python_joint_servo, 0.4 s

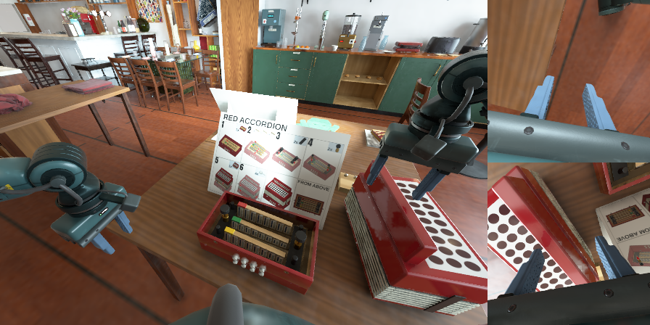R joints 106 76 -88 119 -78 104 -100, 359 -337 252, 0 0 -100, 59 81 0, 70. L joints 96 68 -100 128 -91 86 -52, 352 262 136, 0 1 -100, -93 37 0, 40. Torso joints 342. Base. Head -4 38. Camera 115 -6 523, 78 -6 -62, -7 -100 0
right.servo_j([1.856, 1.333, -1.532, 2.077, -1.353, 1.816, -1.741])
right.gripper.move(0.070)
left.servo_j([1.674, 1.183, -1.737, 2.234, -1.591, 1.498, -0.906])
left.gripper.move(0.040)
torso.move(0.342)
base.move(0.000, 0.000, 0.000)
head.move(-0.073, 0.666)

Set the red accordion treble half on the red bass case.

right.servo_j([1.824, 1.378, -1.512, 2.040, -1.381, 1.824, -2.157])
